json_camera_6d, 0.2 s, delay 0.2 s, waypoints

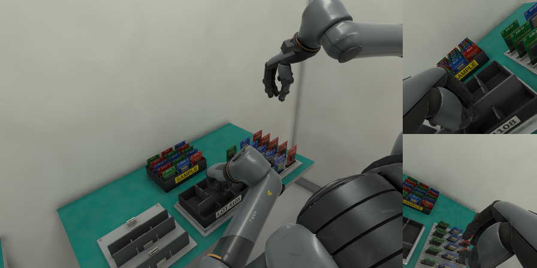R 206 -109 683, 9 85 52, -42 -44 79, 17, tips 17 30 124, 25 64 125, 6 64 124, -13 40 67. L 66 176 790, 2 81 58, 62 45 -64, 0, tips 17 -41 123, 24 -54 124, 6 -54 124, -14 -43 56. Camera 643, -9 -85 -52
{"right": {"position": [0.206, -0.109, 0.683], "rotation": [-0.903, 0.287, -0.321, -0.421, -0.437, 0.795], "gripper": 0.017, "thumb": [0.017, 0.030, 0.124], "index": [0.025, 0.064, 0.125], "middle": [0.006, 0.064, 0.124], "ring": [-0.013, 0.040, 0.067]}, "left": {"position": [0.066, 0.176, 0.790], "rotation": [0.785, -0.371, 0.495, 0.619, 0.450, -0.644], "gripper": 0.000, "thumb": [0.017, -0.041, 0.123], "index": [0.024, -0.054, 0.124], "middle": [0.006, -0.054, 0.124], "ring": [-0.014, -0.043, 0.056]}}

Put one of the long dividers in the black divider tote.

{"right": {"position": [0.206, -0.108, 0.684], "rotation": [-0.906, 0.283, -0.314, -0.414, -0.439, 0.798], "gripper": 0.018, "thumb": [0.017, 0.030, 0.123], "index": [0.025, 0.064, 0.125], "middle": [0.006, 0.063, 0.125], "ring": [-0.013, 0.040, 0.067]}, "left": {"position": [0.068, 0.199, 0.804], "rotation": [0.785, -0.370, 0.496, 0.619, 0.451, -0.643], "gripper": 0.000, "thumb": [0.023, -0.074, 0.106], "index": [0.023, -0.036, 0.116], "middle": [0.006, -0.039, 0.115], "ring": [-0.013, -0.043, 0.057]}}
